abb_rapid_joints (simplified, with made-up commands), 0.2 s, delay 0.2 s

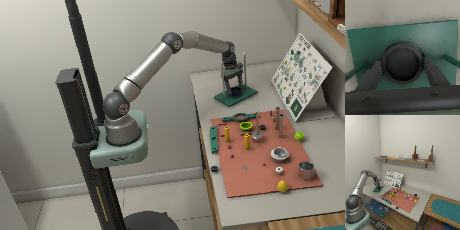R joints -40 61 -9 60 -5 61 98, 614 357 41, 10 -18 -98, -87 -50 0, 70. Torso joints 550. Base. Camera 310 -1445 1086, -2 84 -54, 99 -6 -13
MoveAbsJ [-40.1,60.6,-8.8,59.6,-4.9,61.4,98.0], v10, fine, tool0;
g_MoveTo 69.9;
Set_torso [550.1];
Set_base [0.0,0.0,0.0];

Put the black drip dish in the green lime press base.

MoveAbsJ [-40.0,60.7,-8.8,60.1,-4.9,61.3,97.9], v20, fine, tool0;
g_MoveTo 60.1;
